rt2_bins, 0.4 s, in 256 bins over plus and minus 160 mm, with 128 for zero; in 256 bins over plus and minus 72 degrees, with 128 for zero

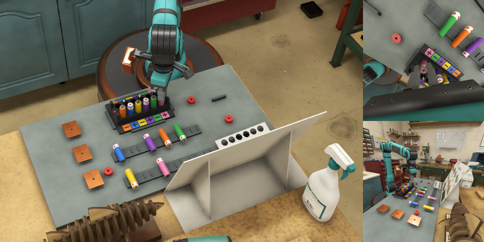R 613 -161 96, 0 0 -100, 87 -50 0, 18. Base. Camera 1774 -478 1411, -61 20 -77, 26 96 5

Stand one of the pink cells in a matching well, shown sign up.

0 128 128 126 128 128 129 218 128 128 128
